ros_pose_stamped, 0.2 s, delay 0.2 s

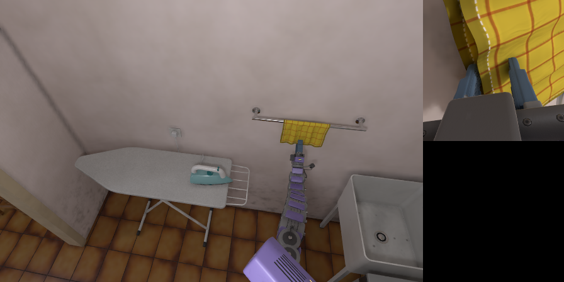R 908 -104 1163, 86 0 50, -50 0 86, 40. Base. Camera -140 225 2419, 62 12 -78, 15 -99 -3
pose: {position: {x: 0.9084, y: -0.1036, z: 1.1629}, orientation: {x: 0.353, y: 0.351, z: 0.611, w: 0.616}}
gripper: {position: 0.0398}
base: {forward: 0.0000, left: 0.0000, turn_left: 0.000}

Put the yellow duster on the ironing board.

pose: {position: {x: 0.9100, y: -0.1036, z: 1.1606}, orientation: {x: 0.353, y: 0.351, z: 0.611, w: 0.616}}
gripper: {position: 0.0317}
